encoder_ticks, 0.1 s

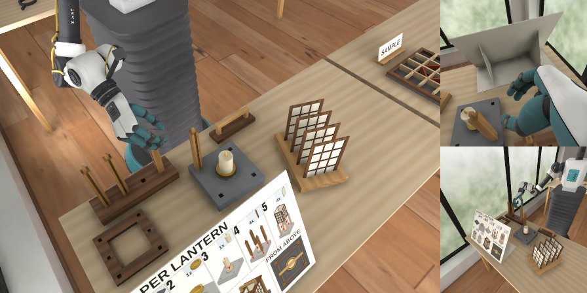R joints 18 30 113 30 -73 64, 563 -305 244, 39 56 -73, 82 -58 -1, 31, tips 15 24 124, 24 70 125, 7 70 125, -10 40 66, -21 39 60. Torso joints 367. Base. Camera 1049 -518 833, -47 39 -79, 67 74 -3
2256,2387,3338,2392,1220,2771,31,15,24,124,24,70,125,7,70,125,-10,40,66,-21,39,60,367,0,0,2048

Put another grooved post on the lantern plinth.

2224,2383,3387,2272,1187,2894,32,15,23,124,24,70,125,7,71,125,-10,40,66,-21,39,59,367,0,0,2048
